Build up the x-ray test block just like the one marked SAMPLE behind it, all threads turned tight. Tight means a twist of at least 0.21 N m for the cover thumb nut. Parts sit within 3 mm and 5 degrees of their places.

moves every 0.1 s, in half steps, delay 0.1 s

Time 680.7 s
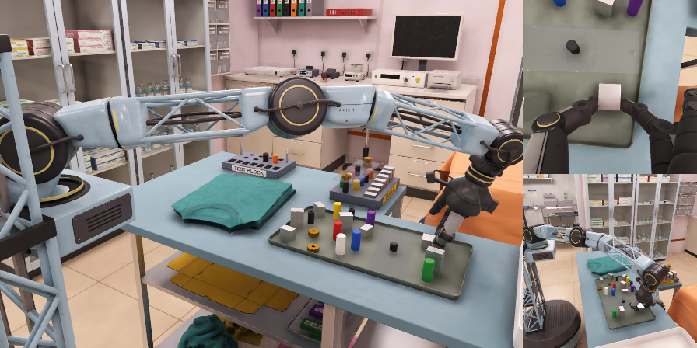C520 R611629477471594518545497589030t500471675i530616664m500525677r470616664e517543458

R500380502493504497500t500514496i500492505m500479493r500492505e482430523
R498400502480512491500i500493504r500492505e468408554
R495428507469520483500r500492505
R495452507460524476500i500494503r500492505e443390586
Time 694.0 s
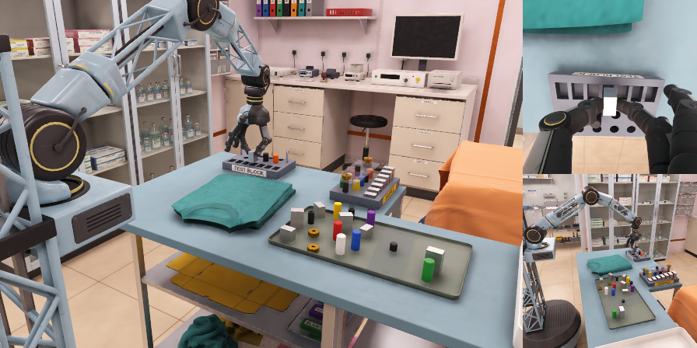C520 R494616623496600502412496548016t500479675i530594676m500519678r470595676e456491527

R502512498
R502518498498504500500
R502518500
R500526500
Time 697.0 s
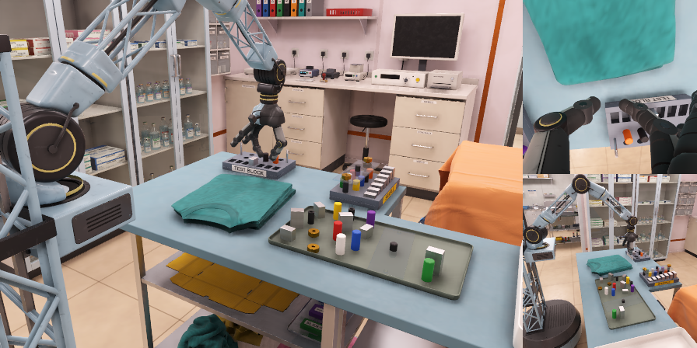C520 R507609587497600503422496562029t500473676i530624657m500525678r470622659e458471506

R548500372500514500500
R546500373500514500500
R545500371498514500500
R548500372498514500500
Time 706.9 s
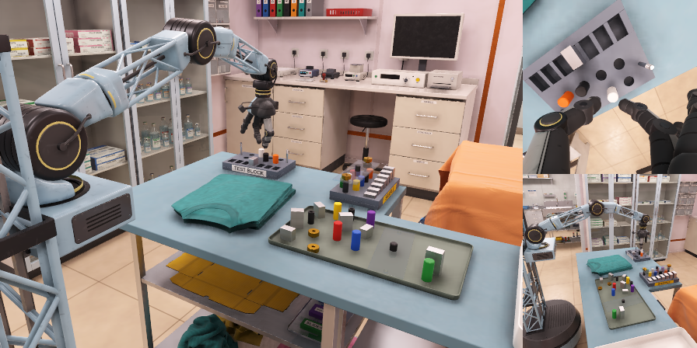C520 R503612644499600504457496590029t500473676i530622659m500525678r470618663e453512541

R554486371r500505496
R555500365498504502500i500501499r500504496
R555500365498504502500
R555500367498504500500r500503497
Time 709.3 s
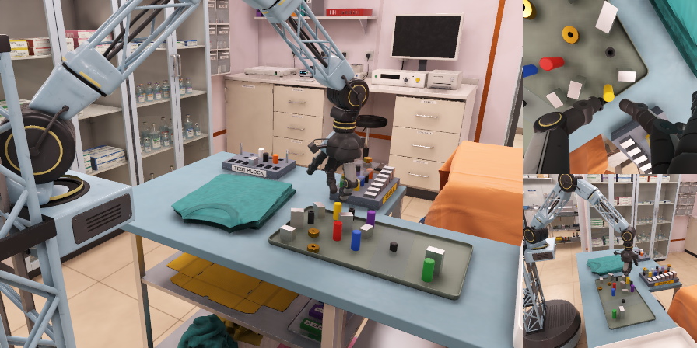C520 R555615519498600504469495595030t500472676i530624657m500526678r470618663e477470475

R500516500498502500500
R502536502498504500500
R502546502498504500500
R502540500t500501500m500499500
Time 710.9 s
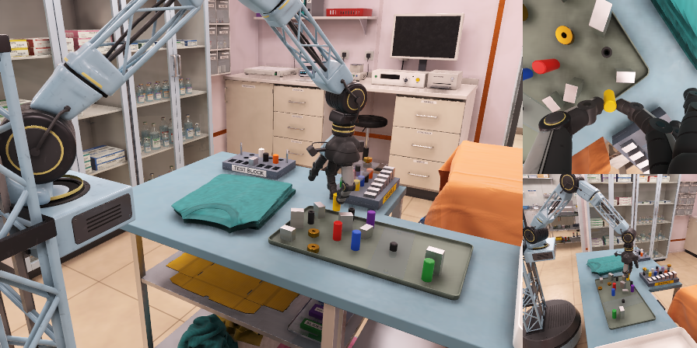C520 R554613523499600503473496596016t500479675i530614665m500519677r470611668e475470478

R445450596500510500500i500492505r500492505
R437480612500510500500i500492505
R434494618500510502500i500492505r500495503
R433498619500510502500i500492505r500496502e465506569
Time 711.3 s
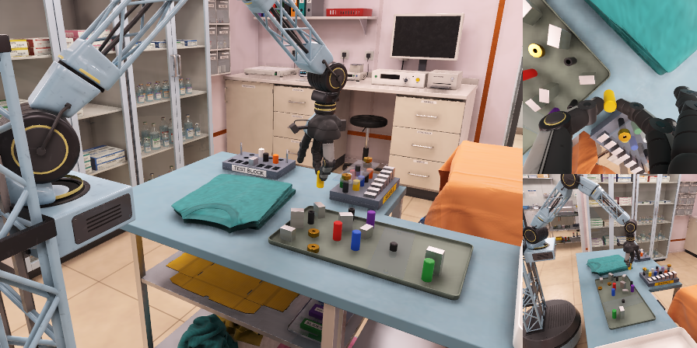C520 R544607541499600503479497598016t500479675i530606671m500519677r470604672e468467485

R433500619500510500500e463510569
R433500619500510500500r500497502e464512565
R434500618502508500500r500497501
R436498618502510500500
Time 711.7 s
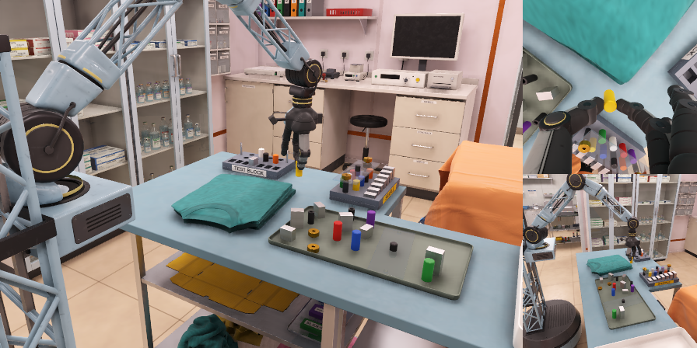C520 R530607565499600503487497599016t500479675i530599675m500519677r470601674e461469498

R434500616502510500500
R432500617500510500500r500497501
R434500616500510500500
R434500618502510500500
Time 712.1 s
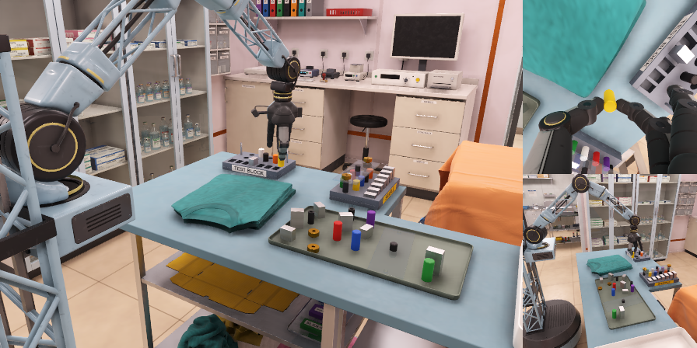C520 R517607589500600503494497600016t500479675i530599675m500519677r470597675e455473511

R434500618502510502500
R434498616502510502500
R434500616502510500500
R433500619502510500500
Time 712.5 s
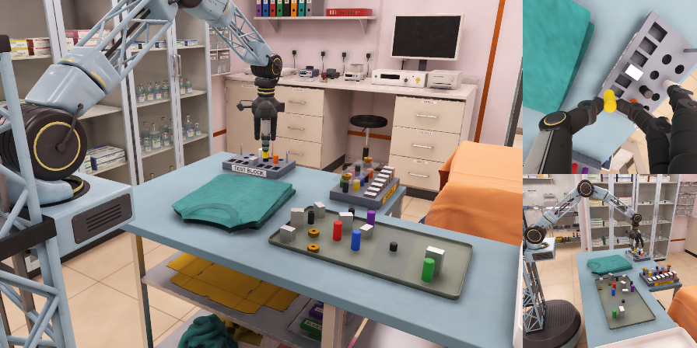C520 R504607613499600504501497600016t500479675i530599675m500519677r470596676e448480523

R433502619502510500500
R439508609502508500500
R447520596502508500500
R461530569502506500500
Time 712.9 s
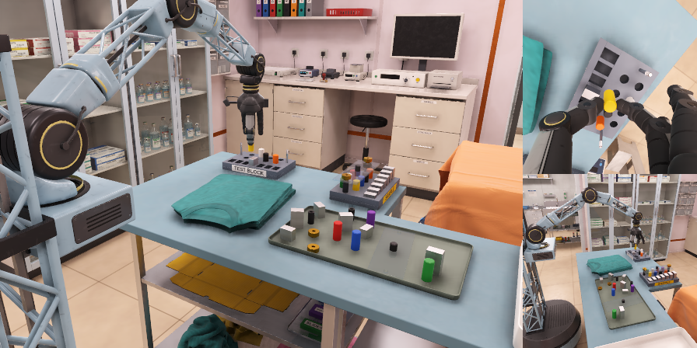C520 R491608636500600504507496600016t500479675i530599675m500519677r470596676e441492536

R480540538502504500500
R494534513
hold
R500504500
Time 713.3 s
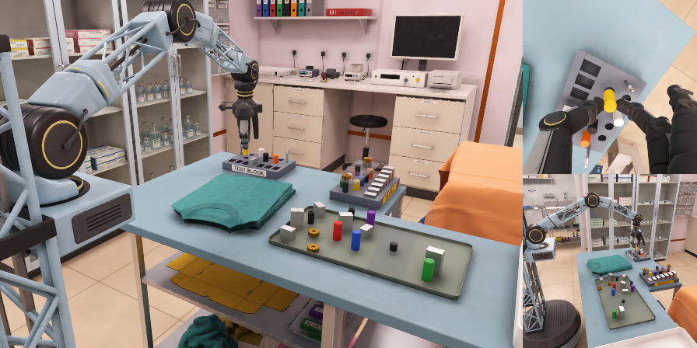C520 R487615643501600504510496599016t500479675i530599675m500519677r470596676e439501543

hold
hold
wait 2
R500506500
R502512500
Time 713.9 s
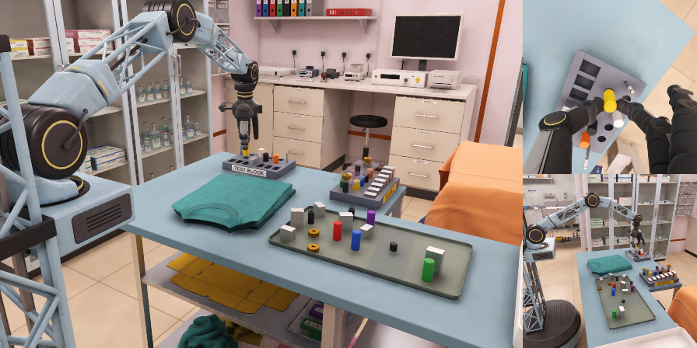C520 R487615643501600505510495599016t500479675i530599675m500519677r470596676e439501543

R502516500498500500500
R502516500
R500524500
R500532500
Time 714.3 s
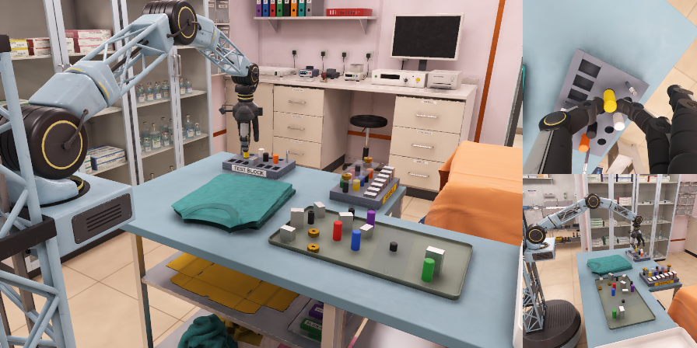C520 R487617643500600504510496599016t500479675i530599675m500519677r470596676e440503544

R500524500
hold
hold
hold
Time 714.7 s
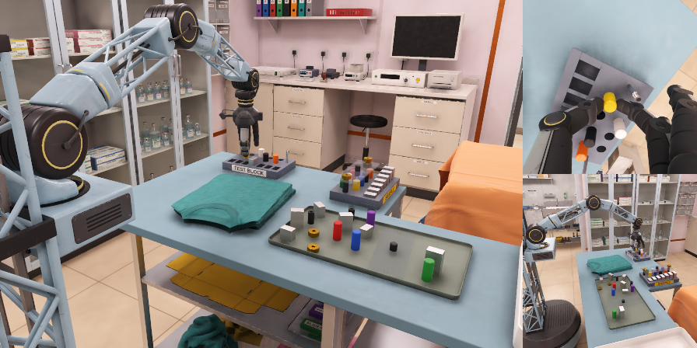C520 R487622643500600504510496599016t500479675i530599675m500519677r470596676e440506545

Rt500510496m500484494r500499500
Rt500503499m500494498
Rt500499500m500501500r500501500
Rr500501500
Rt500499500
Rt500499500m500500499
Rt500497500m500502500
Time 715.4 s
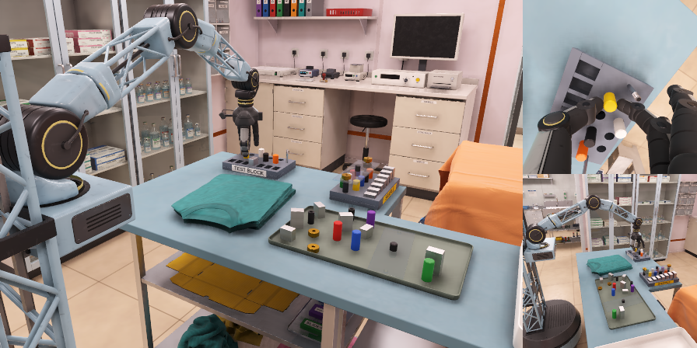C520 R487622643501600504510496599020t500478676i530599675m500521678r470596676e440505545

Rt500497500m500503500
hold
Ri500512493r500513493
R500496500t500499500i500515491m500501500r500517490
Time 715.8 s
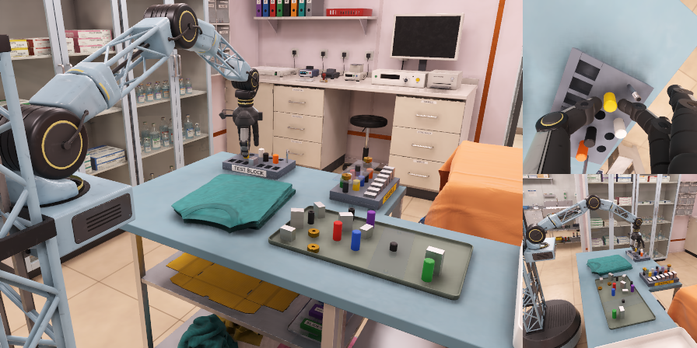C520 R487622643501600504510496599025t500475676i530599675m500523678r470596676e440505545

R500472500t500499500i500514491r500519488
R499444496t500498500i500510493m500502500r500515489
R503412481i500507494r500511491
R510404460i500507494r500508494
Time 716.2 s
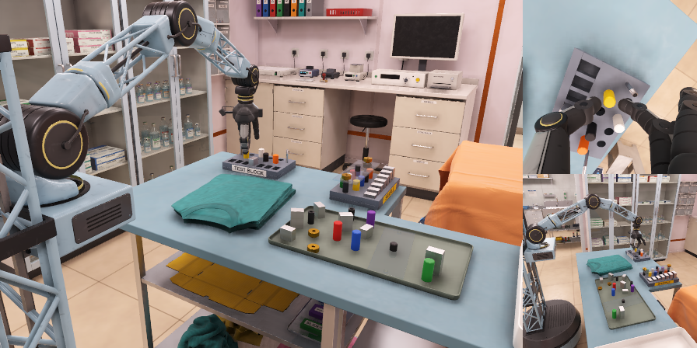C520 R487617643501600504510496599027t500474676i530615665m500524678r470616664e440503543

R524426423e493412446
R534462387i500504496r500503498
R539490366i500505496
R538496362500498500500
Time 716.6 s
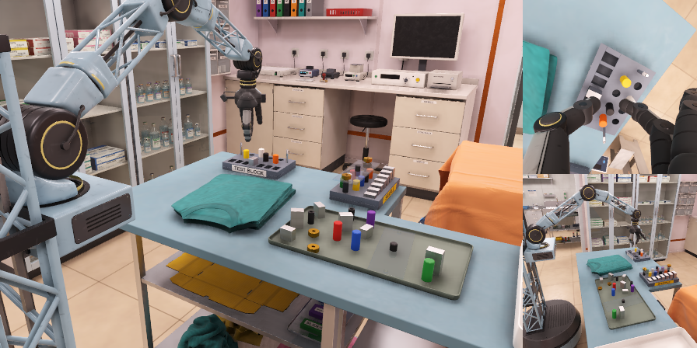C520 R491602629501600504510496599029t500473676i530618663m500526678r470625657e439486533

R538500362
R538500364i500505495
R538500364i500503497
R538500364i500503497
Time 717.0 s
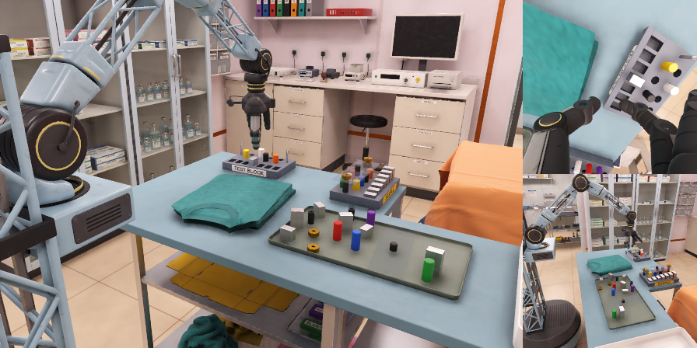C520 R499602601501600505509495599030t500473676i530622659m500526678r470625657e441470517

R536500364498498500500i500505496
R539500366
R539500366i500503497
R540500364
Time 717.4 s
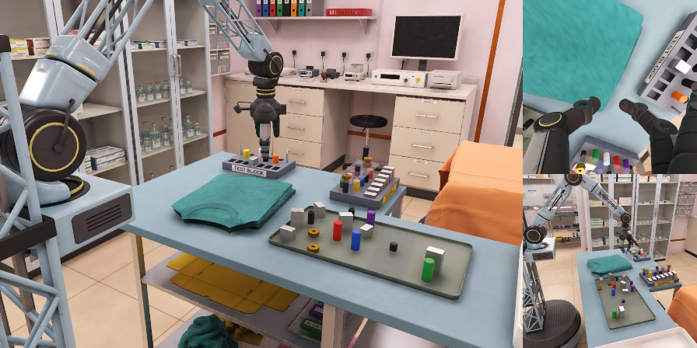C520 R506602574501600505508495600030t500473676i530624657m500526678r470625657e444460502

R538500364498500500500
R538500364498498500500
R538500364
R541500366
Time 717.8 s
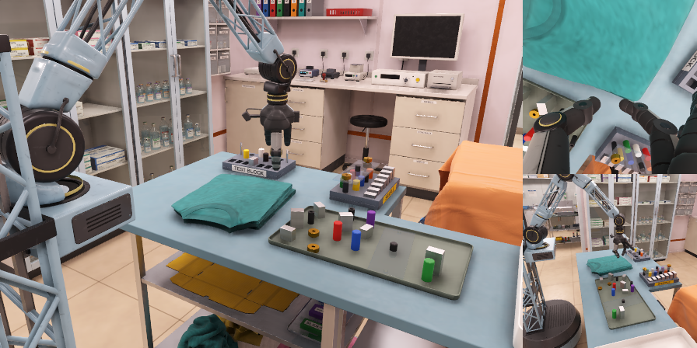C520 R514602546500600505507495600030t500473676i530625656m500526678r470625657e447454488

R539504366498500500500
R537512370
R532532387
R526550413
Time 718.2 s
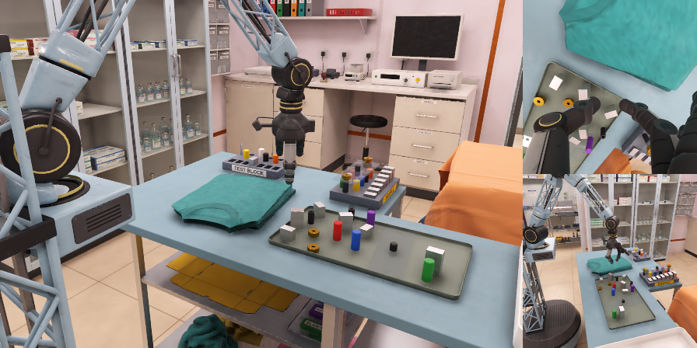C520 R522603519500600505507495600030t500473676i530625656m500526678r470625657e450450476

R514556449498498500500
R506548477
R501528494
R500512500
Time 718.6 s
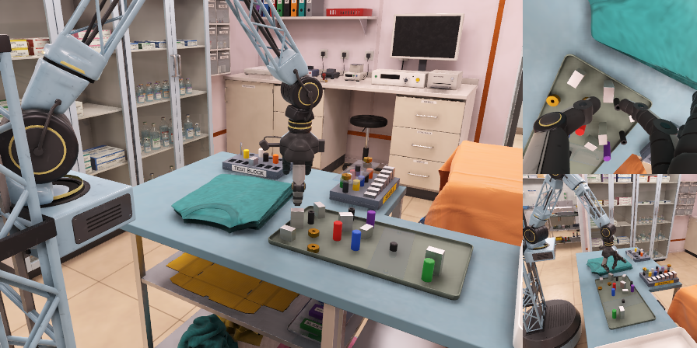C520 R525613507500600505506495600030t500472676i530625656m500526678r470625657e458454472

hold
hold
hold
R500518502
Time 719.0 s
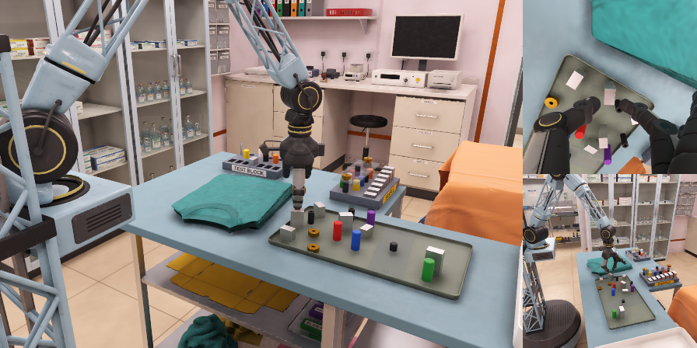C520 R525614506500600504506496600030t500472676i530625656m500526678r470625657e458454473

R500536502498500500500
R500544502
R500536502t500501500m500499500
R500520500t500505500m500496500
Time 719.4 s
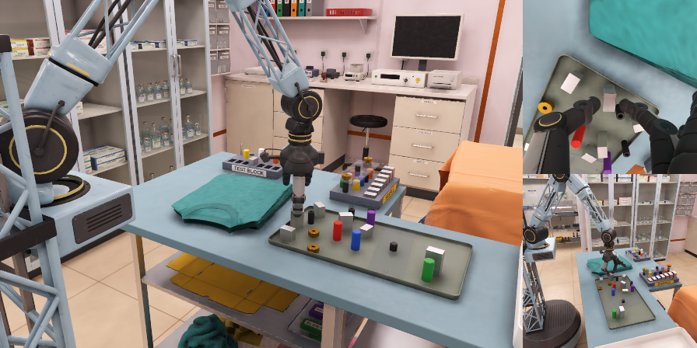C520 R525621507500600503506497600030t500473676i530625656m500526678r470625657e462457475

R500510500
Rt500505500m500496500
R500500500t500505500m500496500
Rt500505500m500496500
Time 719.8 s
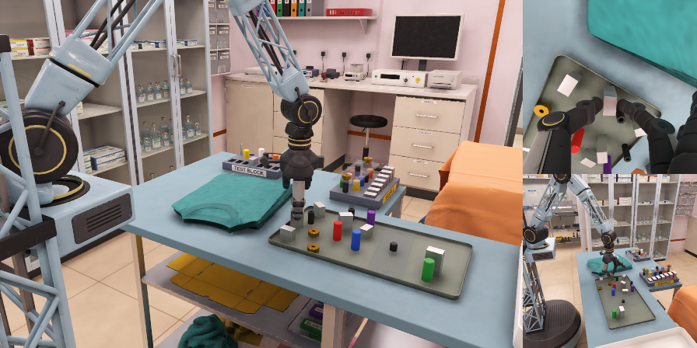C520 R525623507500600503506497600021t500477676i530625656m500521678r470625657e464459476

Rt500501500m500499500
Rt500505498i500497503m500492497r500498502
R500486502500498500500t500510496i500493506m500483493r500494505
R499460504500492500500t500514494i500493506m500478491r500491508
R494434525500482498500i500492506r500492507
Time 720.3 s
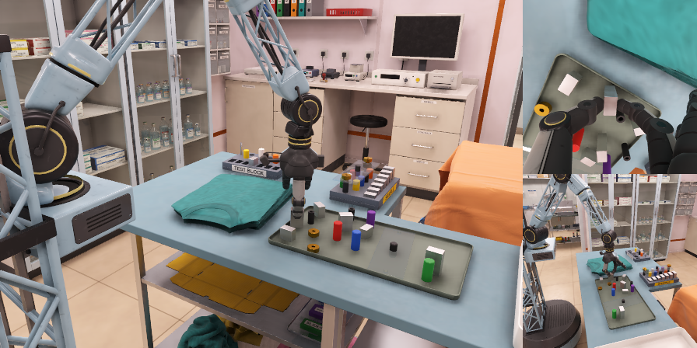C520 R526620507500600503504497600016t500479676i530620661m500519677r470620661e462457475

R488420561500472500500t500514495i500492506r500492506e454472506
R482434600500466500500i500492506r500492506
R481462627500462500500i500492505r500494504
R478488635500462500500i500492505
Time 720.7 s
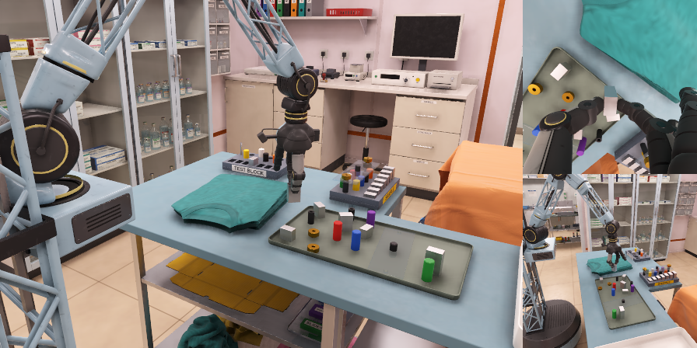C520 R523608521500600504485496599016t500480675i530612667m500519677r470609669e455453476

R479498639500462502500i500492505
R477498640500462500500i500492505
R477498640500462500500i500492504r500503498
R477500640502462500500
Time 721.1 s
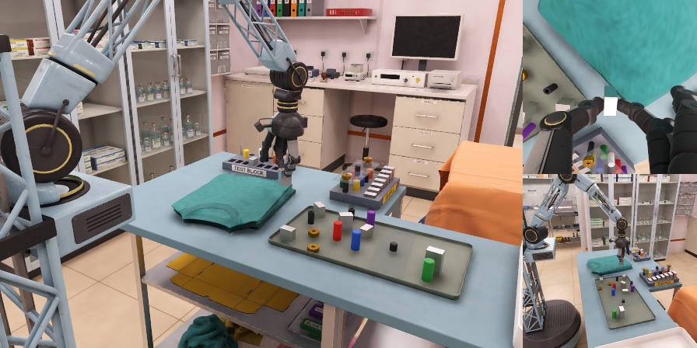C520 R519607549498600502459497591016t500480675i530602673m500519677r470604673e456459487

R477500640502462500500
R476500638502462500500i500496501
R477498640502462500500
R477498640502462500500
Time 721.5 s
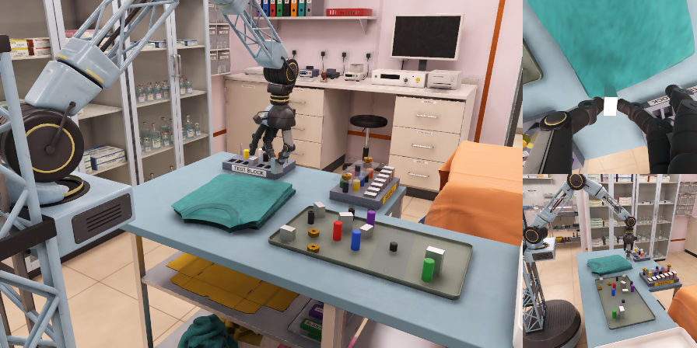C520 R514607577497600502436497577016t500480675i530595676m500519677r470604673e458467500

R478500637502462500500
R477506632502464500500
R481514617502468500500
R486522587504476499500
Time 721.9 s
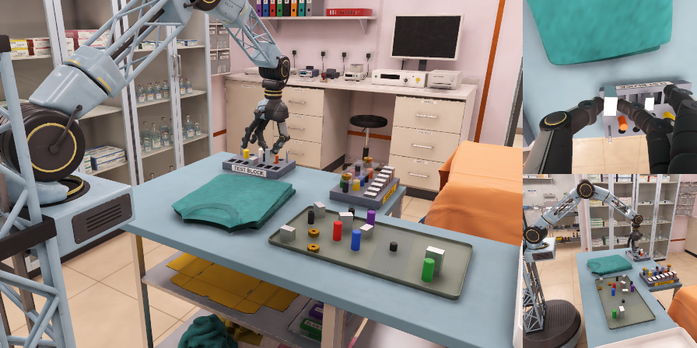C520 R509608605496600501418496558016t500480675i530594676m500519677r470604673e460480514

R492532552504482499500
R498528523502490500500
R499516506
hold
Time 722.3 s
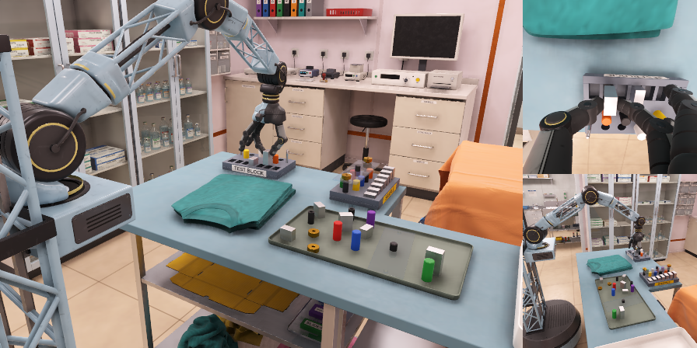C520 R508614615496600501413496548016t500480675i530594676m500519677r470604673e462491522

hold
hold
hold
R500498500
hold
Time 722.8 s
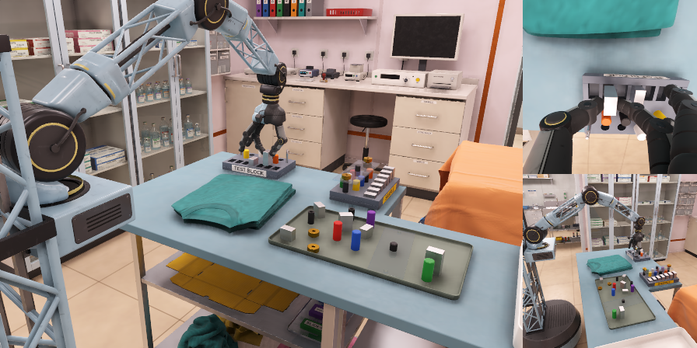C520 R508614615496600502413496548016t500480675i530594676m500519677r470604673e462491522

hold
R500498500
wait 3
R502504500
R504512501
R504516501
R502518500
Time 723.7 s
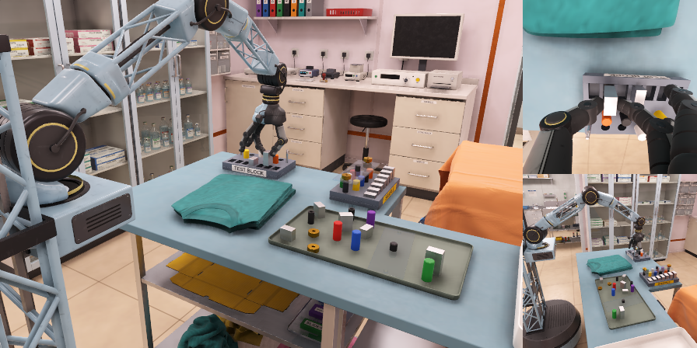C520 R508615615496600502413496548016t500480675i530594676m500519677r470604673e463492522

R500524498
R500532498
R500524500
hold
